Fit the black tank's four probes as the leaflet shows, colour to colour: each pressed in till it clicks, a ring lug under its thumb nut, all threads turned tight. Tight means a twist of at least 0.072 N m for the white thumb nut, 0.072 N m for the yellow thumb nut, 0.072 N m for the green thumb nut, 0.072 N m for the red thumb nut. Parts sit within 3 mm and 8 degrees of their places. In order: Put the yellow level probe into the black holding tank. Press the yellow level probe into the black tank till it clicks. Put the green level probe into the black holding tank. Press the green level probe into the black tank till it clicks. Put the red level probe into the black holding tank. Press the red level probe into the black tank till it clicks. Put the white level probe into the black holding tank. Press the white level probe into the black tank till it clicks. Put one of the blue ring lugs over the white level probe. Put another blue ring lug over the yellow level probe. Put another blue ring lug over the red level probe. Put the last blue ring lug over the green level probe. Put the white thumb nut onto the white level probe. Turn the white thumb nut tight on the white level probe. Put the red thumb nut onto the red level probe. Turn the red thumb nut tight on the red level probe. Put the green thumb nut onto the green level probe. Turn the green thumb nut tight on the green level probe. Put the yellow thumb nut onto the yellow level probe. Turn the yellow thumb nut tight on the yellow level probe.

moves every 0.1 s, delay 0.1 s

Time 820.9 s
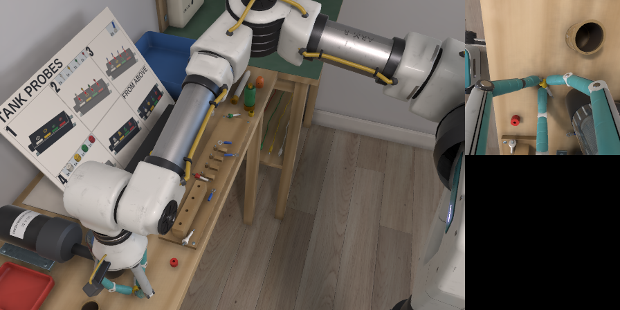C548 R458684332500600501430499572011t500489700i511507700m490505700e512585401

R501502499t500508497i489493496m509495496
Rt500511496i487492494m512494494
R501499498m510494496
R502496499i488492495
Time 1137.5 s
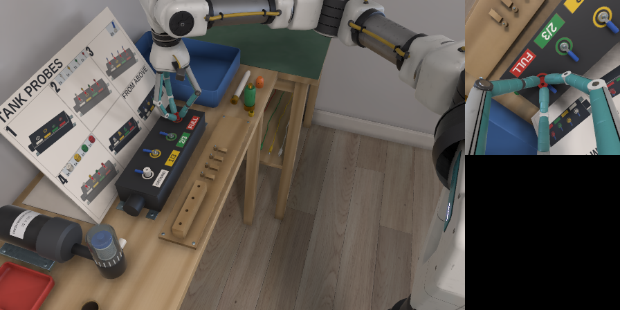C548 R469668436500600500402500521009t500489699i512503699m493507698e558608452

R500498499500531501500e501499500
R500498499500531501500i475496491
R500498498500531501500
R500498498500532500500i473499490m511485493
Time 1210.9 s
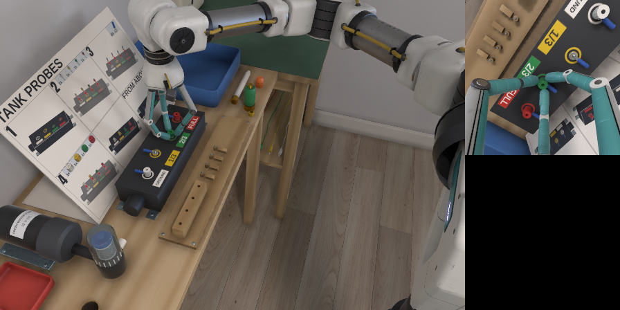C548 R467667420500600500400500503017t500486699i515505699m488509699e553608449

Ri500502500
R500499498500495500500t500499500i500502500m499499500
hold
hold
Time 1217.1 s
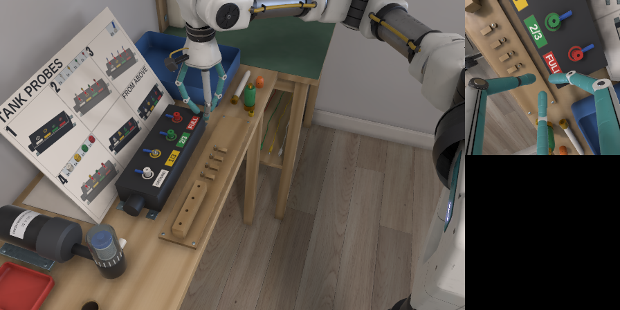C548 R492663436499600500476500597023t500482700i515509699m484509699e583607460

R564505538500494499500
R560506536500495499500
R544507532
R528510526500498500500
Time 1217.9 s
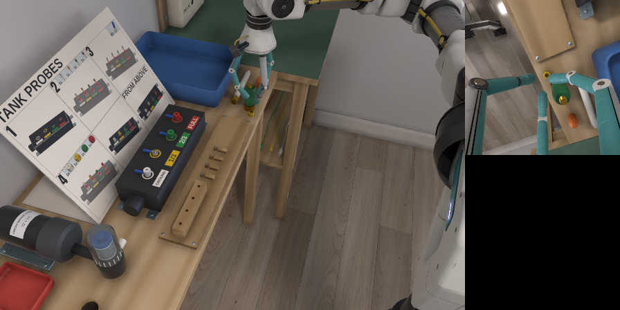C548 R517668454499600500468500595023t500482700i515509699m484509699e609606462

hold
hold
hold
Rt500487500i502501500m498501500
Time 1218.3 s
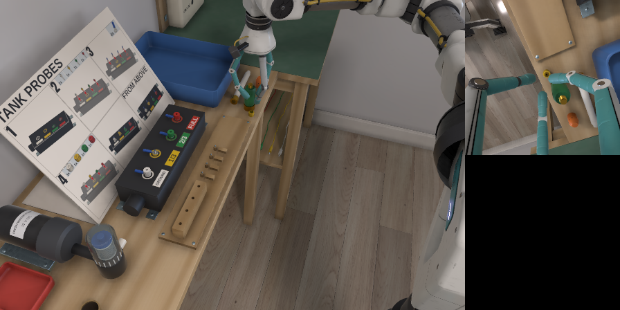C548 R517668454500600500468500595023t500482700i515509699m484509699e608606462

hold
hold
hold
hold
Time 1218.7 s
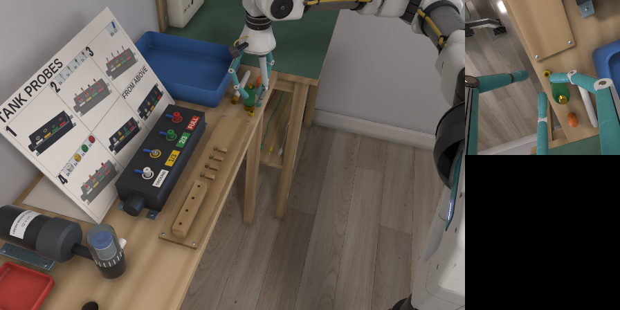C548 R517668454500600500468500595035t500469700i517510699m482510699e608606462

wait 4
R500513499
R500526500
R500535500500499500500
R500534500
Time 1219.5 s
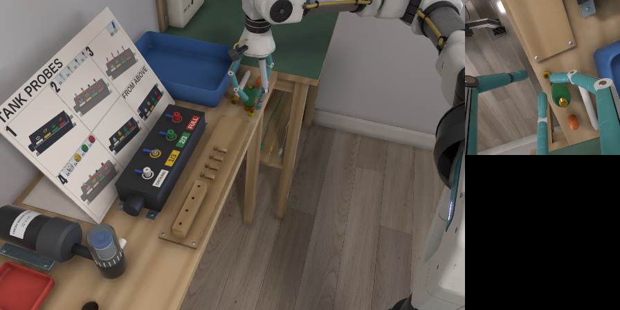C548 R517673455501600500468500595035t500469700i517510699m482510699e608608462

R500528499e503505499
R501521498500500501500e503503499
R501512498e503499500
Re502501500
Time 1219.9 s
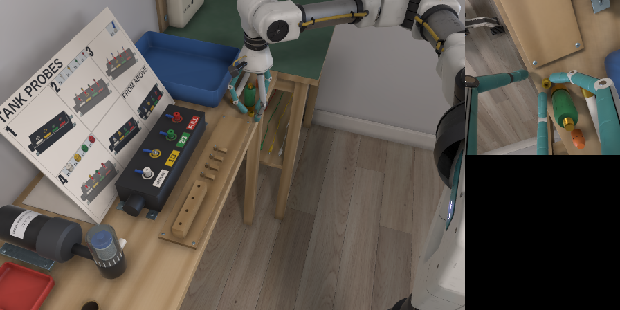C548 R517683455500600500468500595035t500469700i517510699m482510699e609609461

R500501499
hold
hold
Ri498499501m502498501
hold
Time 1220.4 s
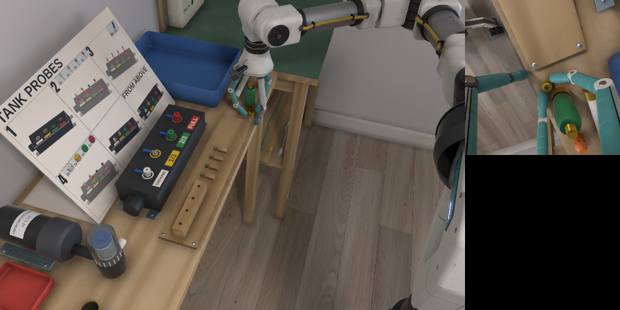C548 R517684455500600500468500595035t500469700i517510699m482510700e609609461

Ri498499501m503498501
Ri496498500m504498500
Ri496498500m505498500
Ri496498499m505498499
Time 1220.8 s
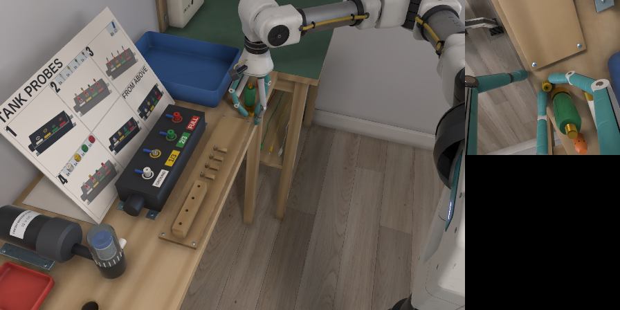C548 R517684455500600500468500595029t500469700i514508700m486508700e609609461

Ri496498499
Ri495498499m505497498
Ri495498499m506497498
Ri494499499
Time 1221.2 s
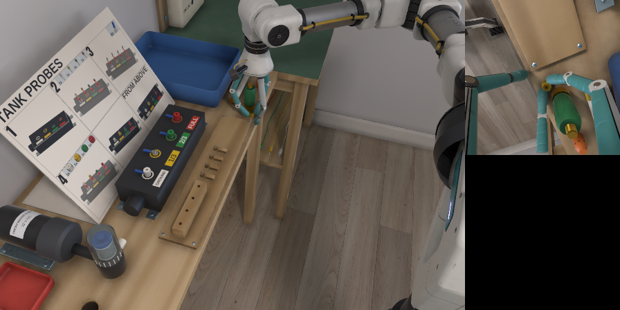C548 R517684455500600500468500595026t500469700i512506700m488506700e609609461

Ri493499498m507499498
Ri492500498m507500498
Rm507501498
hold
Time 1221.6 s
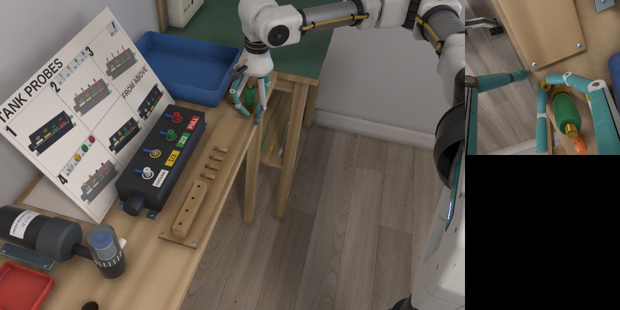C548 R517684455500600500468500595025t500469700i512506700m489505700e609609461

R500497499
R500494499
R500490499
R500485498
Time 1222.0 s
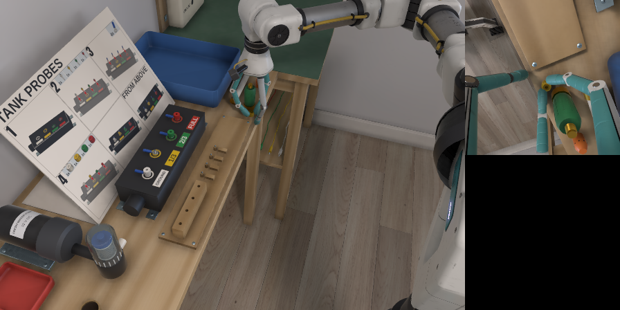C548 R517683455500600500468500595025t500469700i511506700m489507700e609609461

R501481498
R501478498
R501481499
R500487499
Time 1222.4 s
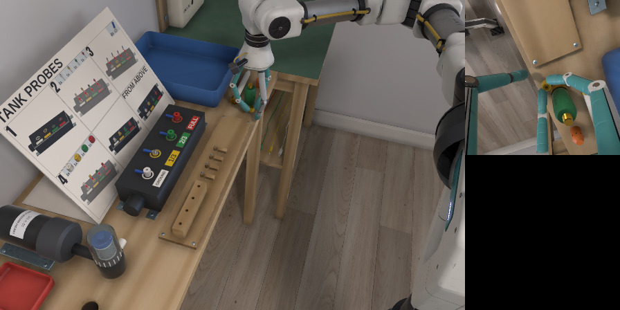C548 R517678455500600500468500595025t500469700i511506700m489507700e609608462

hold
hold
hold
hold
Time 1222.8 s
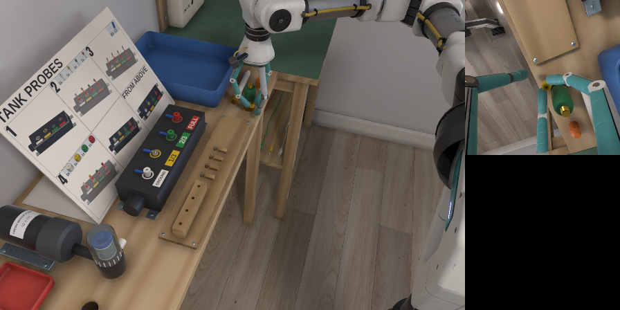C548 R517675455500600500468500595025t500469700i511506700m489507700e609607462

R501487491500498500500
R500474483501496501500
R492457478501490503500
R484449478502482505500
R481456481504469509500
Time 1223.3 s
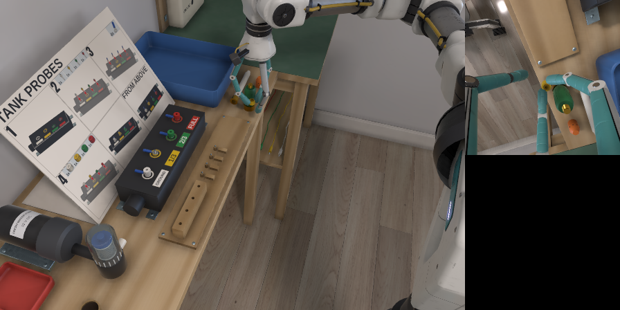C548 R516667450498600501462498592025t500469700i511506700m489507700e607605462

R483470484506457512500e507493500
R486483486509448514500e517495499
R487490487512444514500e523497499
R486495486515443514500e523499498
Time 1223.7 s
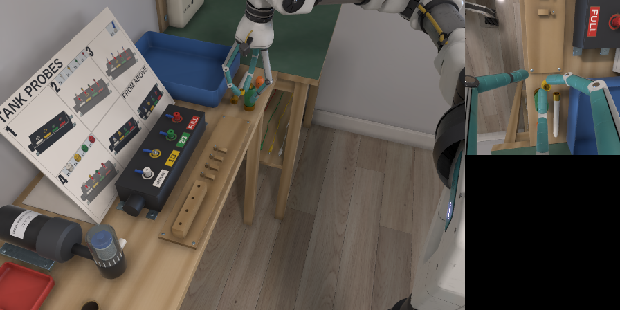C548 R509657446484599503425485564025t500469700i511506700m489507700e609603462

R486497486518444514500
R485499485521445514500
R485500485523445513500
R484500485526446513500
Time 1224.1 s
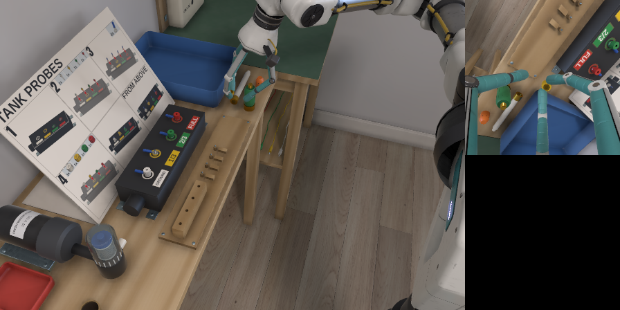C548 R503657442465594507406465504025t500469700i511506700m489507700e615604461

R484500485529447512500
R485500485531449512500
R484501484534451512500
R484501485536453511500
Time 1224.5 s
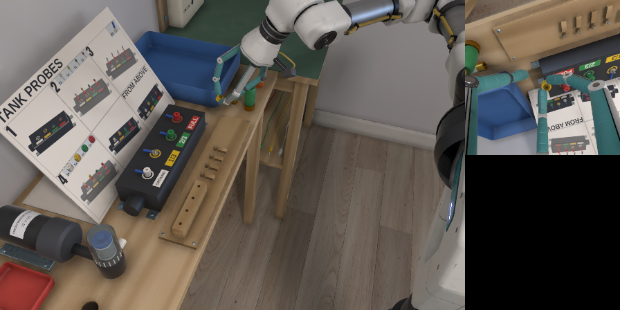C548 R496656438448585510428463441025t500469700i511506700m489507700e620605460

R484501484538454511500
R483501485540456510500e511503498
R484501485542457510500e510500498
R484502485545460510500
